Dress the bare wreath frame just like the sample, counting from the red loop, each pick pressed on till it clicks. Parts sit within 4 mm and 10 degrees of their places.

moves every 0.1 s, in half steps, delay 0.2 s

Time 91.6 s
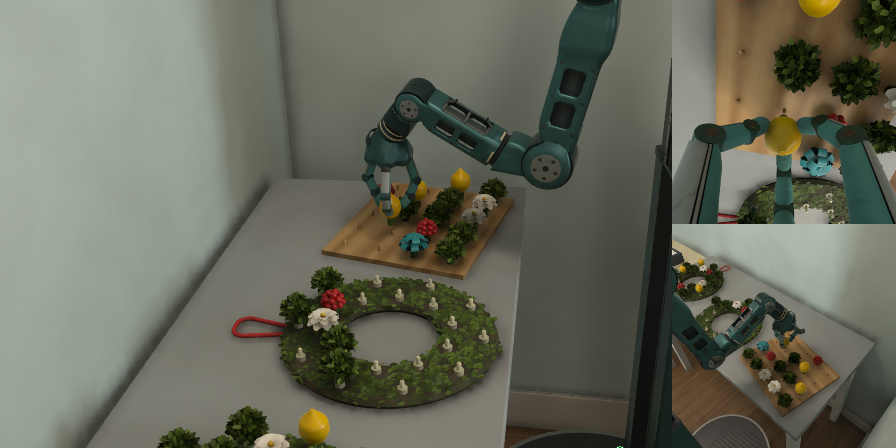C527 R515684643500600500574500433036t500473651i521512652m477513651e585653610

R462462408500492500500
R459480398500492498500
R456490395498492498500
R456496395498490500500
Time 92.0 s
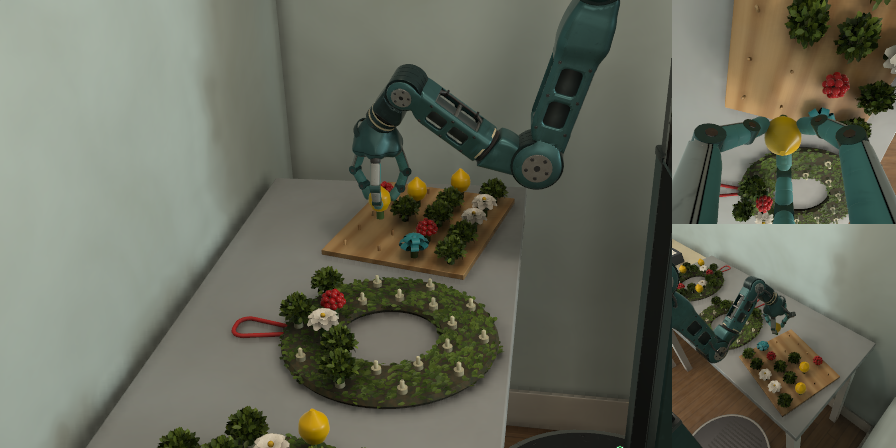C527 R509676628499600501577501436036t500473651i521512652m477513651e580652608

R456500397498490500500
R456500397500490500500
R456500397500492500500
R456500395498492500500
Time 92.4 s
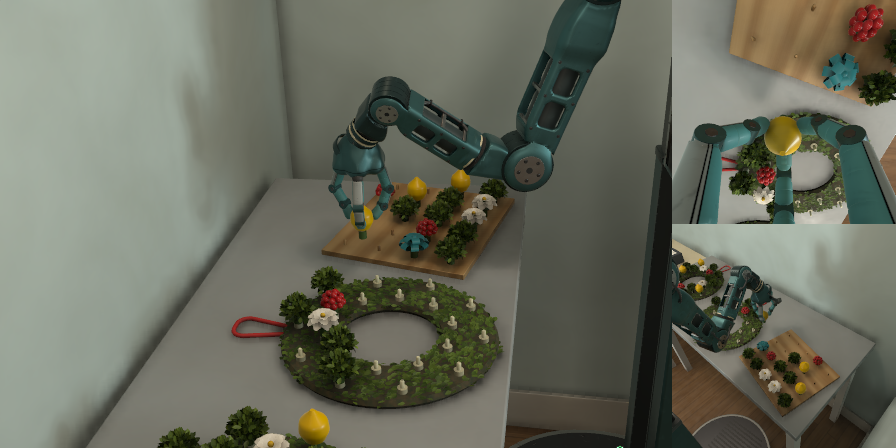C527 R499675604500600500582500442036t500473651i521512652m477513651e571649600

R458500396498490500500
R458498396498490500500
R456498397500492502500
R456500397500492502500
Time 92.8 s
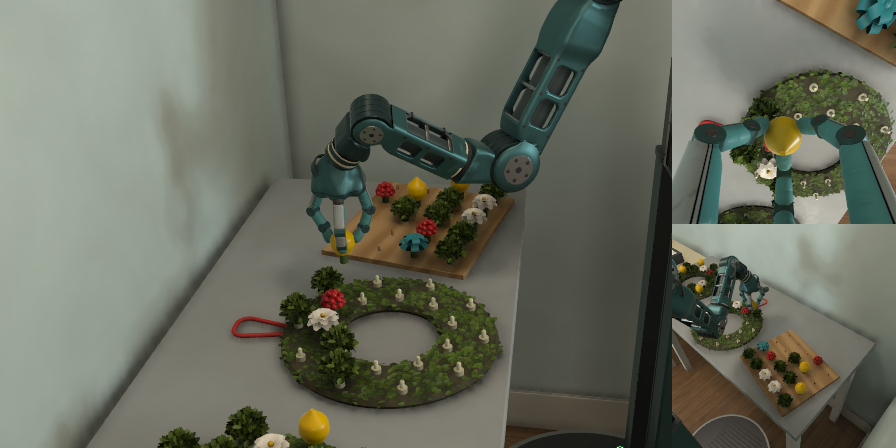C527 R490675582501600500585500448036t500473651i521512652m477513651e562644591

R456500395498490500500
R458500396498490500500
R459498400498492502500
R462498410500492502500
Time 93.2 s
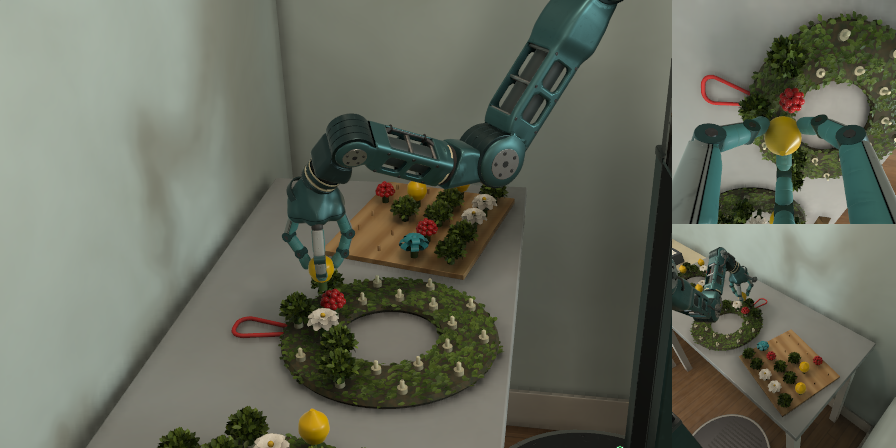C527 R482675562501600500588500453036t500473651i521512652m477513651e555638583

R470498425500494500500
R477500445498496500500
R483500460498496500500
R488500473
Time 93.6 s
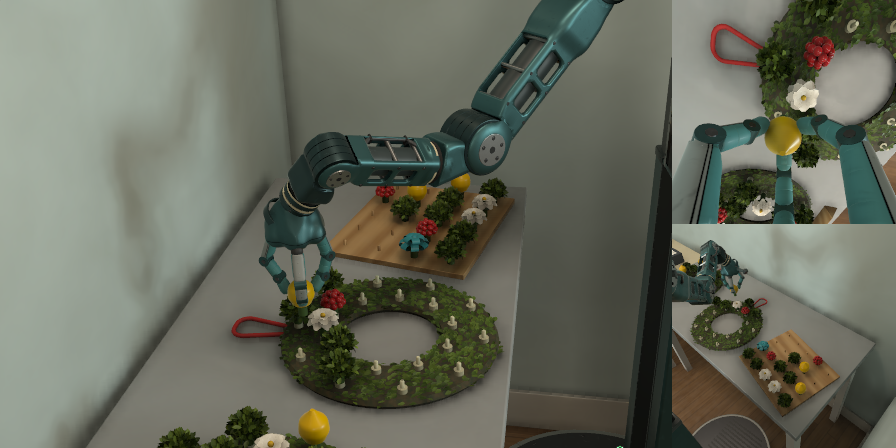C527 R474675545501600501590500457036t500473651i521512652m477513651e547627572

hold
R500500498
hold
hold
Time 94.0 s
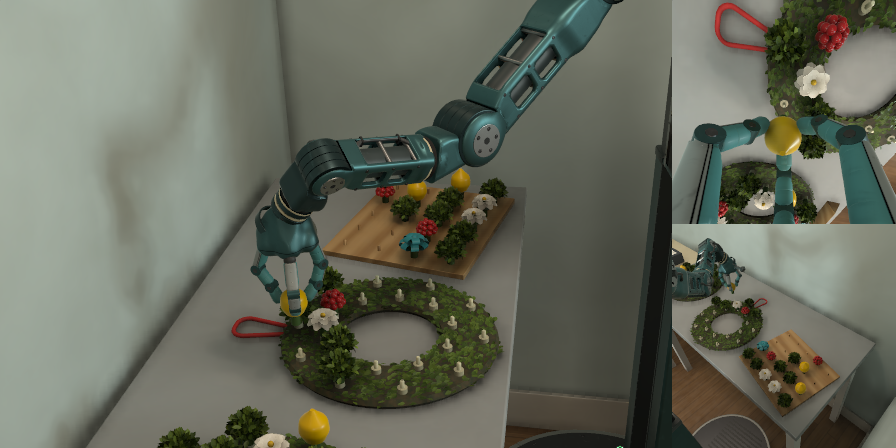C527 R472675540501600500591500459036t500473651i521512652m477513651e544622568

hold
R500516502
R502534502
R502544502
R502542502
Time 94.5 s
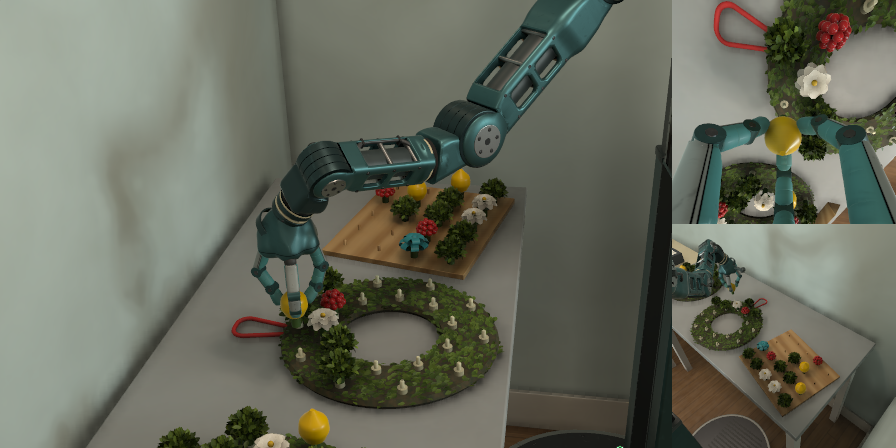C527 R473677540500600500591500459036t500473651i521512652m477513651e544622568

R500538502
R500532502
R500526500
R500520500
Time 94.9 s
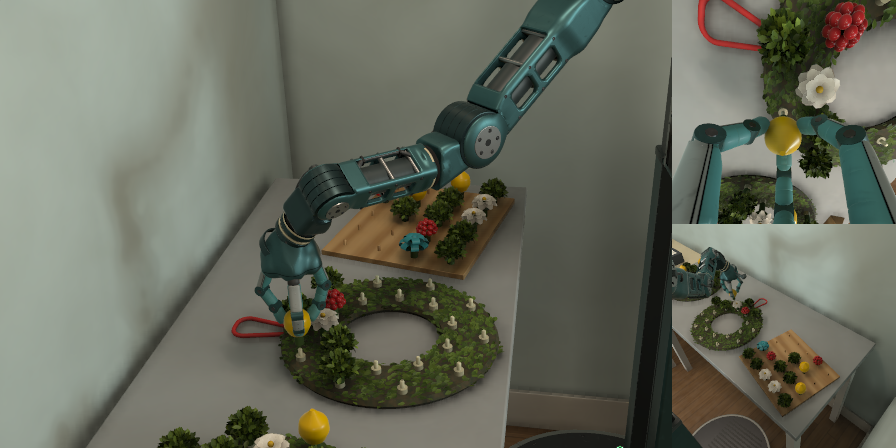C527 R473686540501600500591500459036t500473651i521512652m477513651e544622568

hold
R500502500
hold
hold
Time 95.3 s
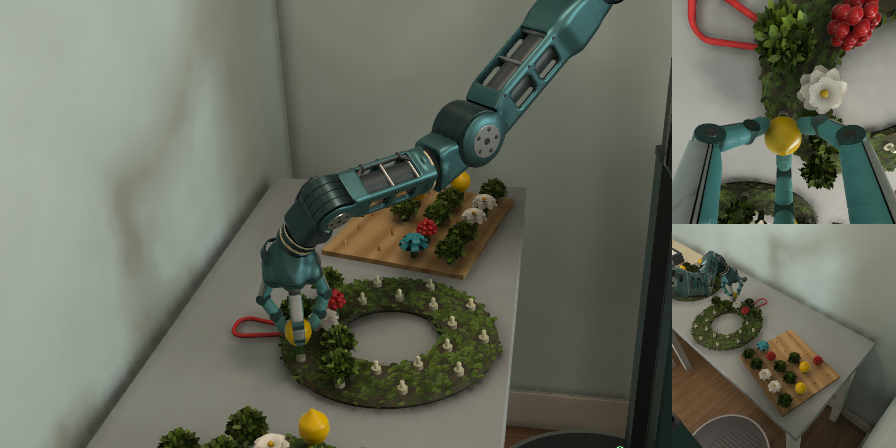C527 R473689540500600500591500459036t500473651i521512652m477513651e544622568

R500508500
R500518500
R500520500
R500518500i476484486m524485487
R500518500500500500500i475484486m524485487
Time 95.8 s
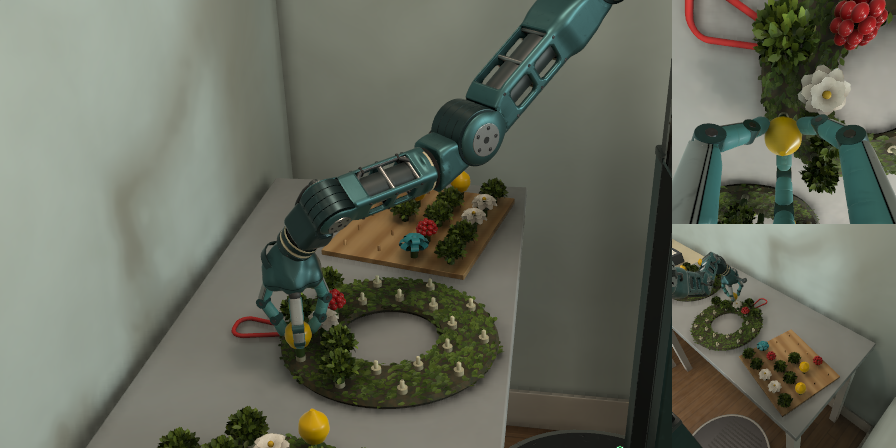C527 R473691540500600500591500459036t500473651i522512652m477513651e543621568

Ri475484486m524485487
R500512500i476484486m524485487
R500506500i475484486m524485487
R500500500i476484486m524485487
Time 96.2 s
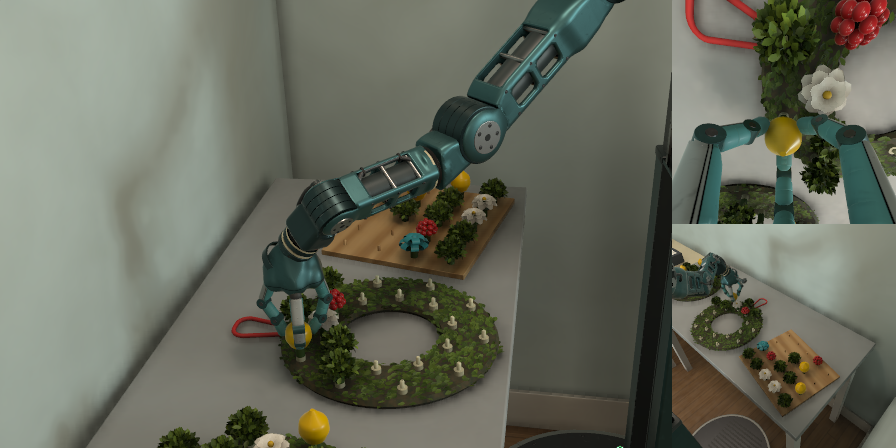C527 R473691540499600500591501459036t500473651i522512652m477513651e543621567

R500496500i476484486m524485487
Ri476484486m524485487
R500496500i476484486m524485487
Ri476484486m524485487
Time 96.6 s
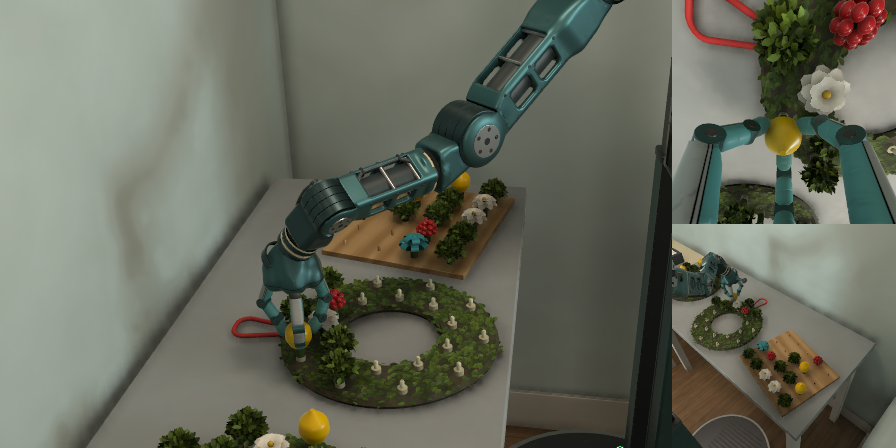C527 R473691540500600500591500459036t500473651i521512652m477513651e544622568

Ri476484486m524485487
Rt500515494i481488490m518489491
R500498500t500505498i493496497m506496497
R500500500t500499500i501500500m499500500
Rt500499500
R500498500t500498500i501501500m499501500
R500484500t500498500i501501500m498501500
R501466504
R505450520500502500500i503502500m498501500
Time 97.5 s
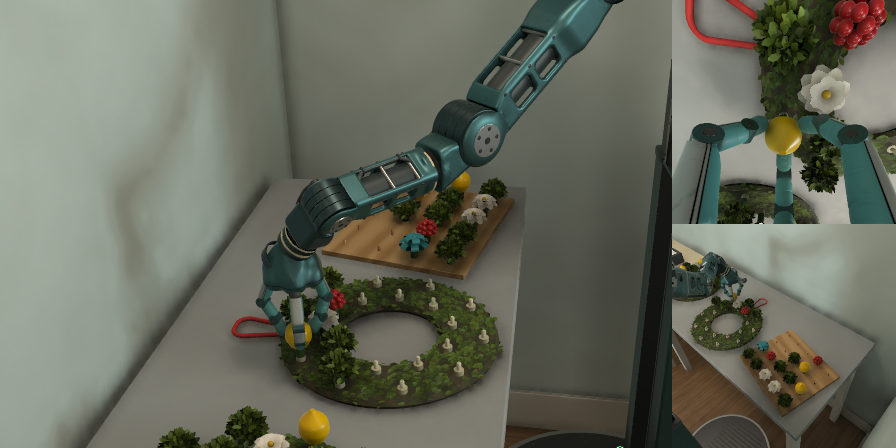C527 R473690540500600500591500459041t500471652i524514652m475514652e544622568

R513444541500504500500t500499500i504502500m498501500
R521452570500508500500
R528470593500510498500t500498501
R530486607500512498500m499501501
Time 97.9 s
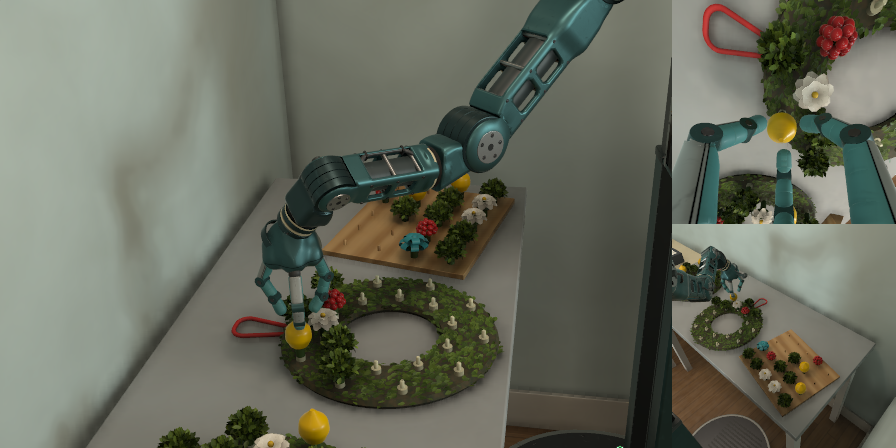C527 R474681544499600500590500457045t500469652i526515652m473515652e546626571

R530496609500512500500
R530500611502512500500
R532500609502512498500
R532500609502512498500
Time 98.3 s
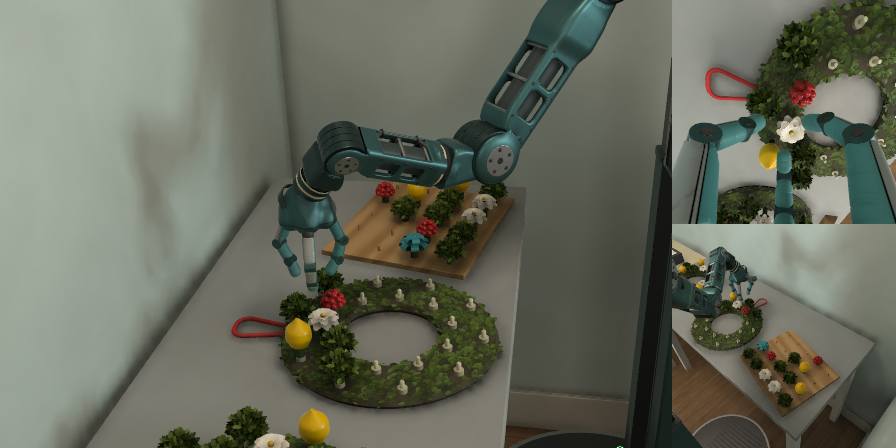C527 R481677568499600499586500449049t500467653i528516652m472516653e555639586

R530500609500512500500
R530500609500512500500
R530500609502512500500
R530500609502512500500
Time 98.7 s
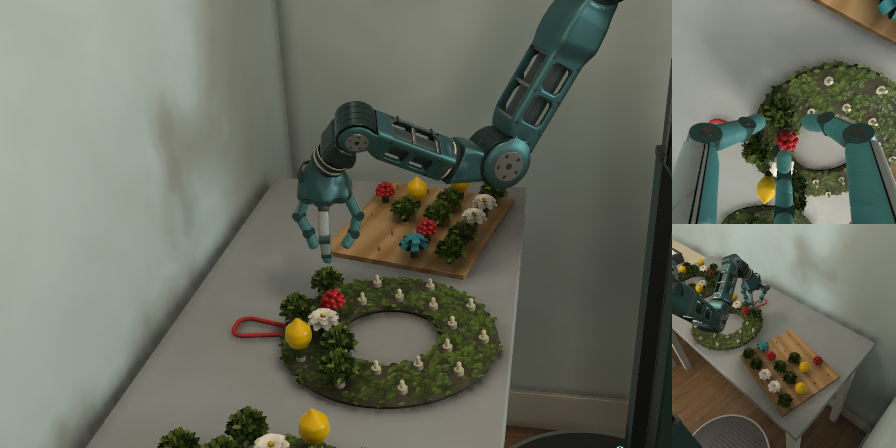C527 R486677588500600499582500443049t500467653i528516652m472516653e560644594

R532500609502512500500
R532500609500512500500
R530500609500512500500
R530500609500512500500
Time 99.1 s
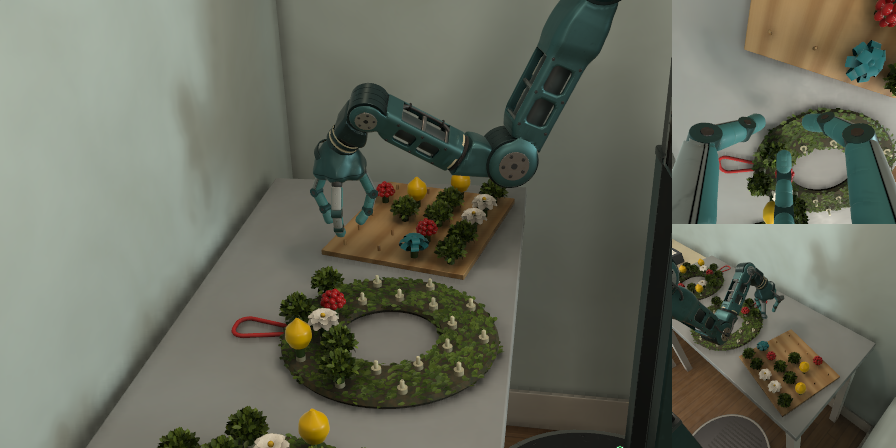C527 R493677611500600500577500436049t500467653i528516652m472516653e566647602

R530502607502512498500
R530500609502512500500
R530500609502512500500
R532502609500512500500
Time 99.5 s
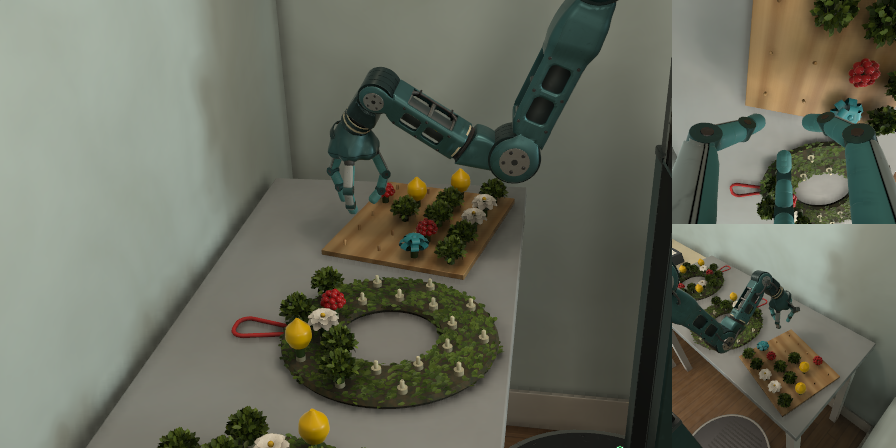C527 R500677634500600499571500429049t500467653i528516652m472516653e570649610

R530504609500512500500
R530508607502512500500
R530514605502512500500
R529518599502512500500
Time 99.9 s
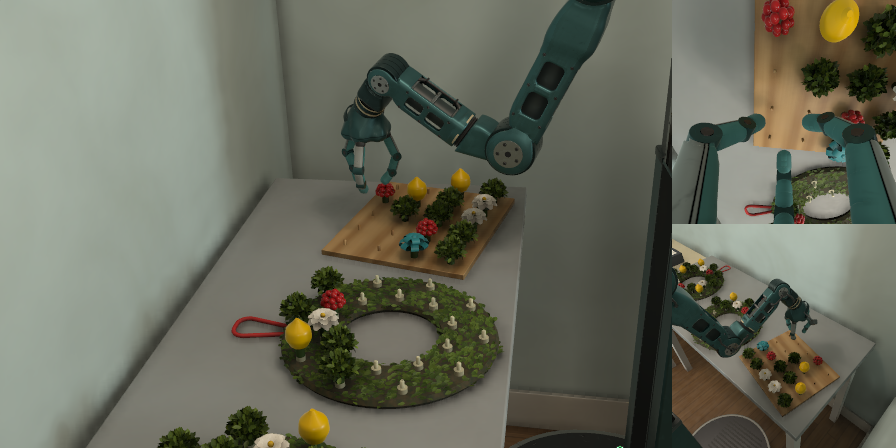C527 R506677657500600499564499423049t500467653i528516652m472516653e571648618

R526522591502510500500
R521522572502508500500
R515518553500506500500
R510510529500504500500
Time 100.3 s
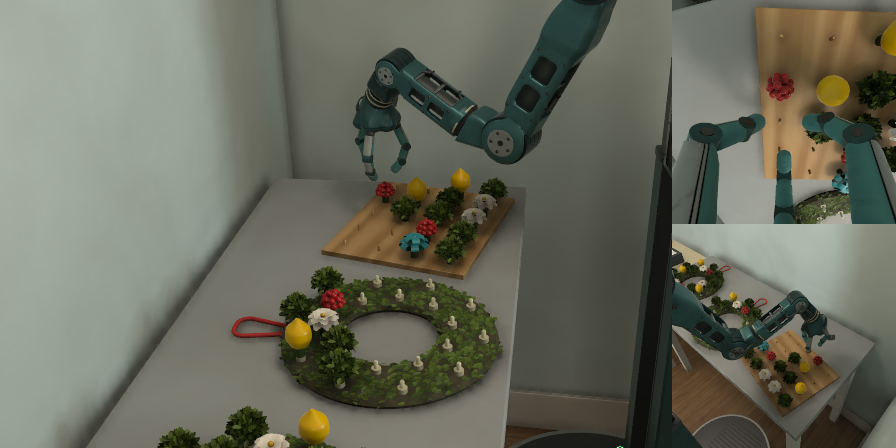C527 R512681678500600500558499418049t500467653i528516652m472516653e572646626

hold
hold
hold
R500518498
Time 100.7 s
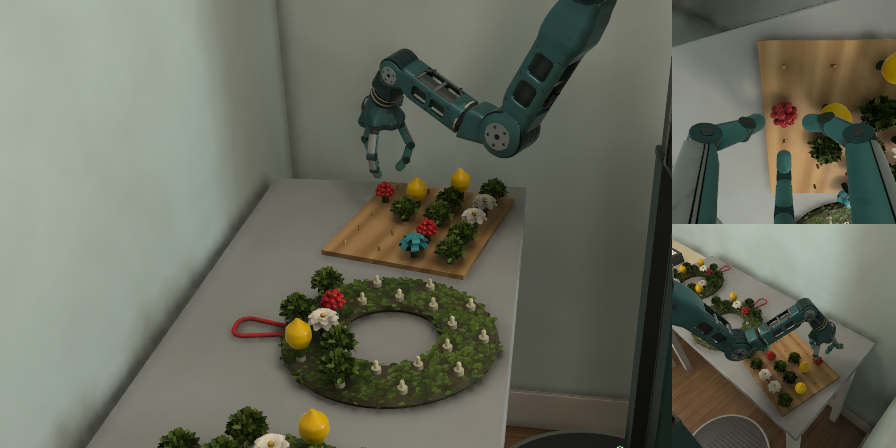C527 R514684685500600499555499417049t500467653i528516652m472516653e572645629

R498538500
R500550500
R500550500
R500542498
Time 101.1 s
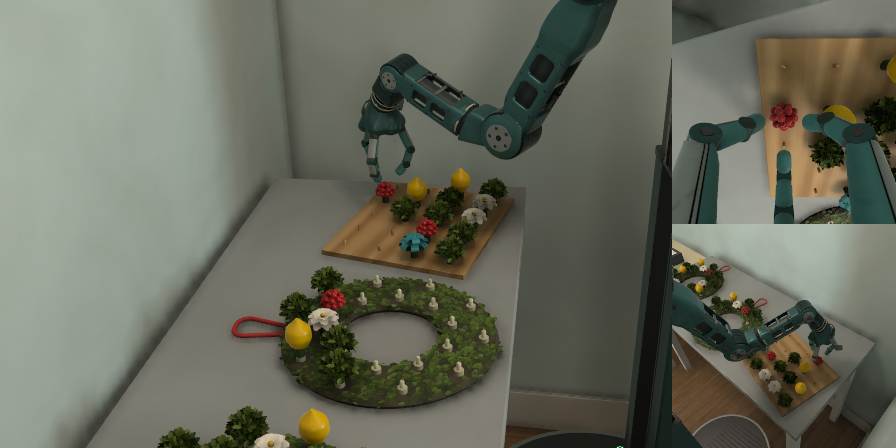C527 R514687685500600500555499417049t500467653i528516652m472516653e572646629

R500528500
R500514500
hold
hold
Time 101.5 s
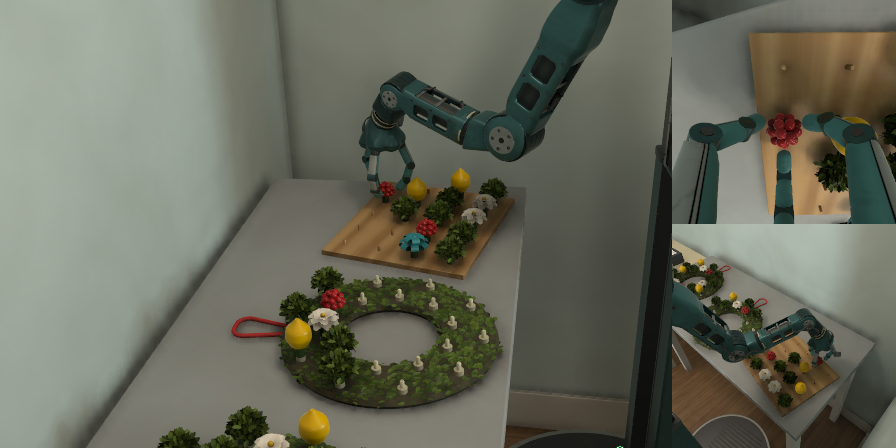C527 R514696685500600499555499417049t500467653i528516652m472516653e573646628

hold
Rt500505500i496498500m505497500
hold
Rt500505500i496498500m505497500
Rt500501500i501500500
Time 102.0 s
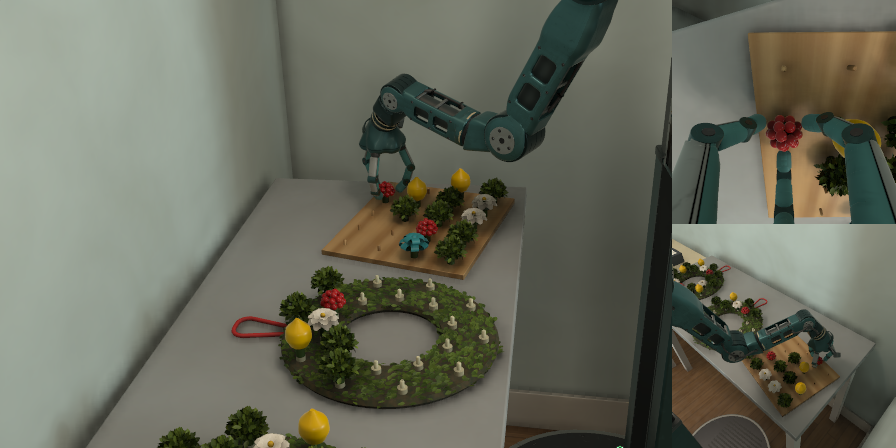C527 R514696685500600500555500417045t500470653i526515652m474515653e574647628

Rt500510496i488493495m513493494
Rt500519492i476486488m524486487
Rt500520491i475485487m525486486
hold
R500492500t500521490i473484485m526485485
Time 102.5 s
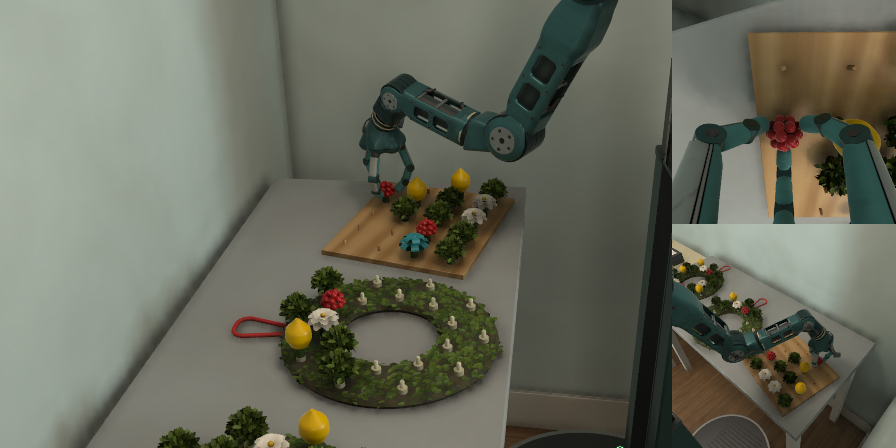C527 R514696685500600500555500417039t500472652i525514652m477513652e574647628

R500480500t500524489i470483483m528484483
R500462498t500525488i469482481m530483482
R501448492500498500500
R504440471500496500500
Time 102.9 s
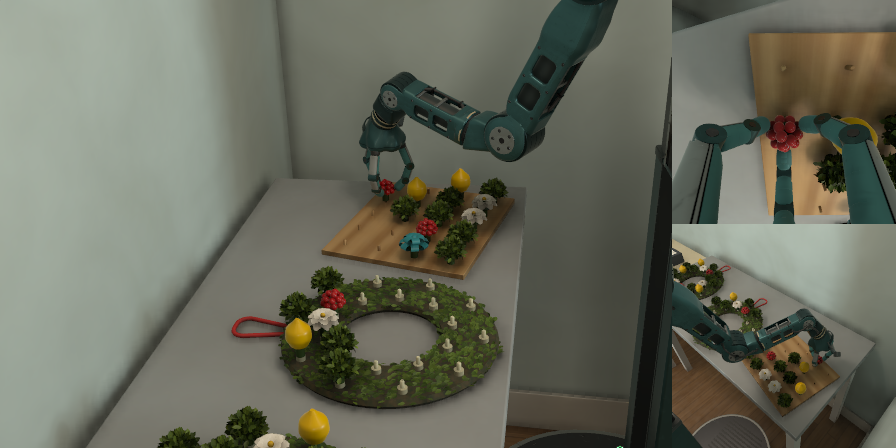C527 R514695685500600500555500417038t500473652i524514652m478513652e573646628

R509436444500492500500
R514444418500488500500
R517460399500486500500
R520478389500486498500
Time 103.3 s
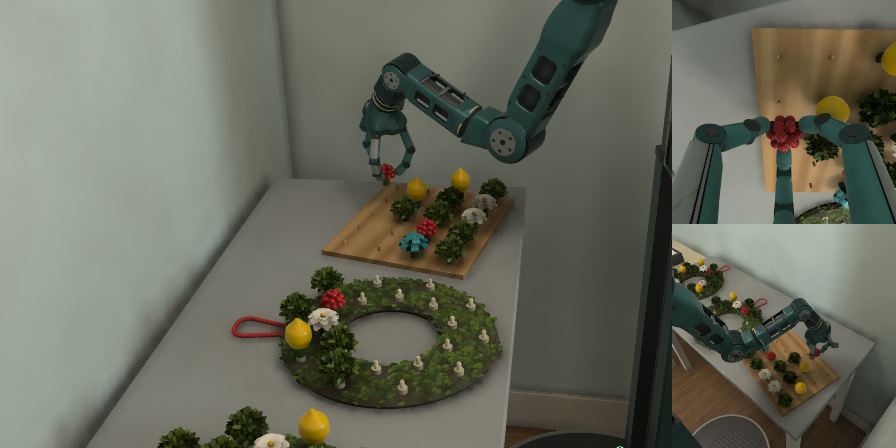C527 R515683679500600500558500418038t500473652i524514652m478513652e574647626

R520490387498484498500
R519498385498484498500
R519502385498484500500
R521502384498484500500
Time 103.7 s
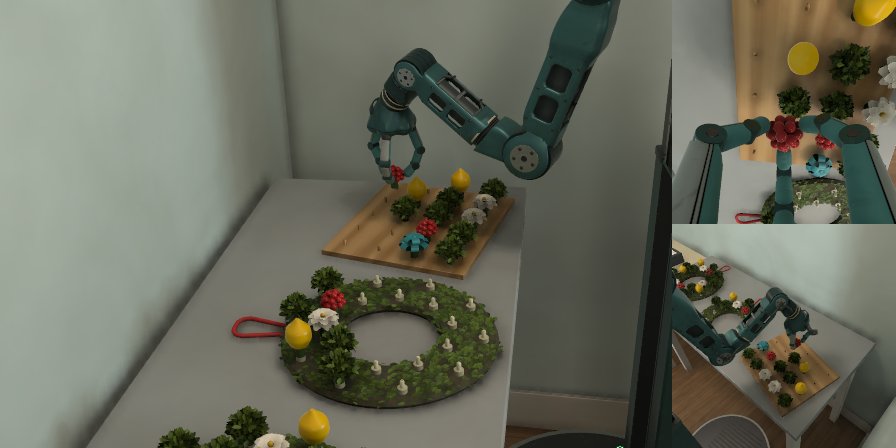C527 R519677657500600501566501425038t500473652i524514652m478513652e581651615

R521500384498484500500
R520500387500484498500
R518502387500484498500
R519502385498484498500
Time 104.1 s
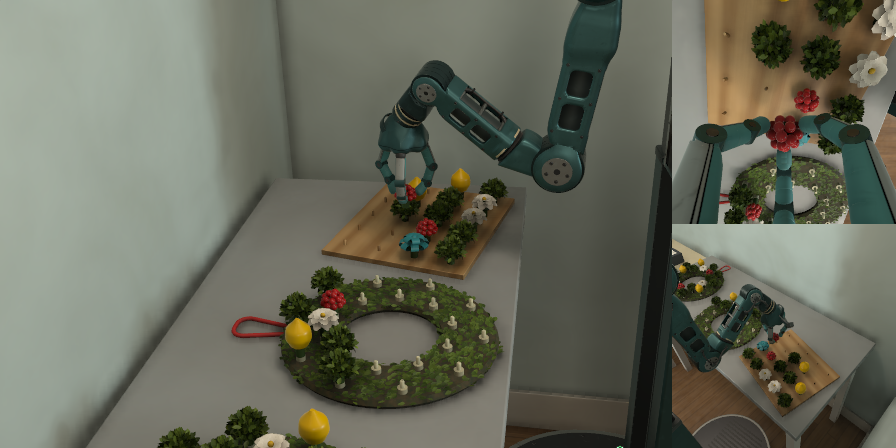C527 R523677633499600500574501433038t500473652i524514652m478513652e591654607

R520502387498484500500
R520500387498482500500
R519500385498482498500i469481481m529484482
R517500385498484498500
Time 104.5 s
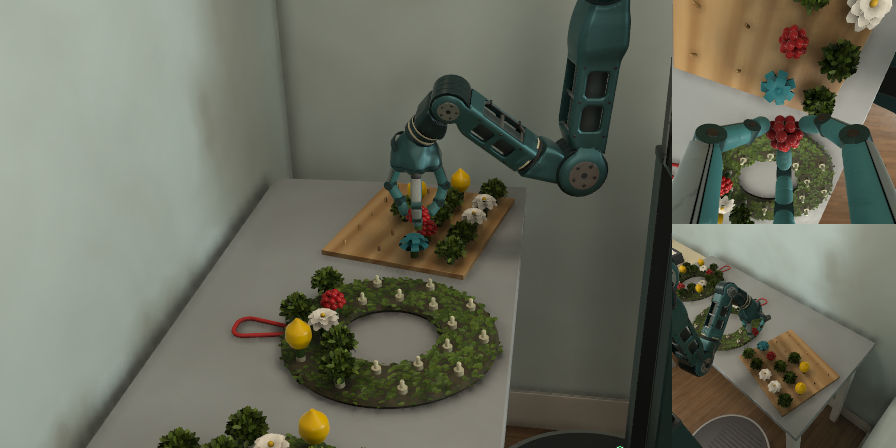C527 R527677609500600501582501442038t500473652i524514652m478513652e597654604

R517502385498484500500i469481481m529484483
R518500387498484500500i469481481m529484483
R518500387498484498500i469481481m529484483
R515500399498486498500i469481480m529484482
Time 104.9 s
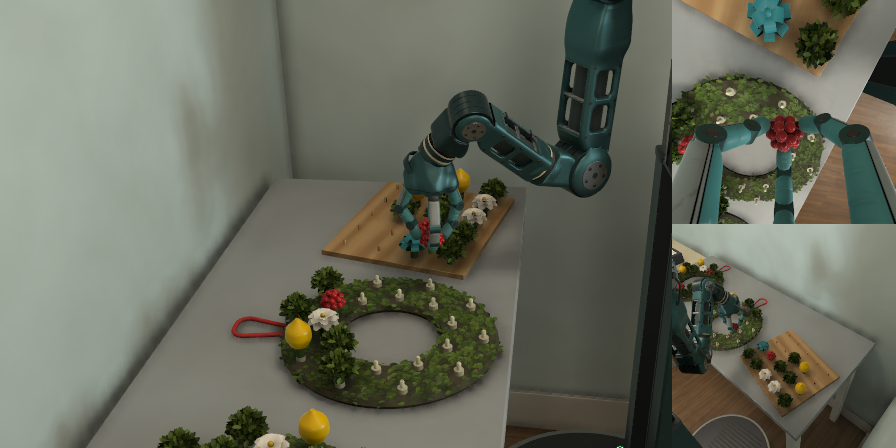C527 R531677585499600501588501453038t500473652i524514652m478513652e597654602

R513500416498488498500i469481480m529484482
R510500436498492500500i469480480m528485483
R508500451498494500500i469480480m528485483
R504492469500496500500i469480480m528485483
